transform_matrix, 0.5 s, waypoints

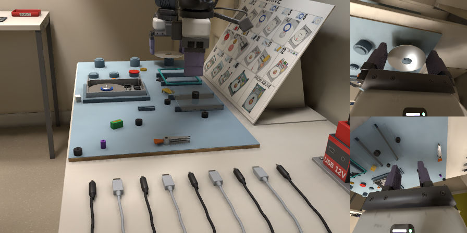R 175 -108 136, 0 0 -100, 0 -100 0, 41. L 104 372 56, 0 0 -100, 97 22 0, 91. Base. Camera 144 -859 347, 0 92 -40, 100 2 3
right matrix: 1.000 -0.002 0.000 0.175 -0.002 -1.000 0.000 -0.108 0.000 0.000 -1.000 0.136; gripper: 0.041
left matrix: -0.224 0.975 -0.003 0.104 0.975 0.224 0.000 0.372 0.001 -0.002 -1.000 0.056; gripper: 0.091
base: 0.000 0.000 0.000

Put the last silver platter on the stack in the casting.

left matrix: -0.245 0.968 -0.061 0.029 0.970 0.244 -0.017 0.222 -0.001 -0.063 -0.998 0.091; gripper: 0.075
